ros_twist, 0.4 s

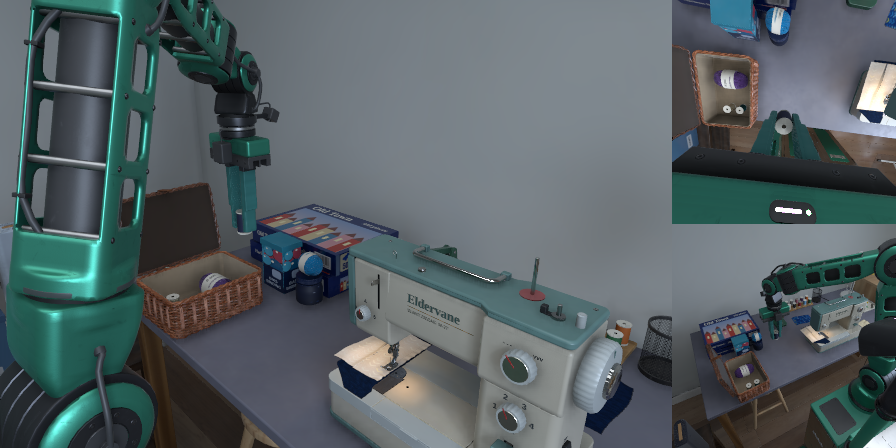R 653 231 256, 0 -1 -100, 0 -100 1, 27. Camera 175 -530 574, 65 68 -34, 73 -69 0

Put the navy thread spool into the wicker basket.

twist: {linear: {x: -0.025, y: 0.202, z: -0.128}, angular: {x: 0.00, y: 0.00, z: 0.00}}
gripper: {position: 0.017}
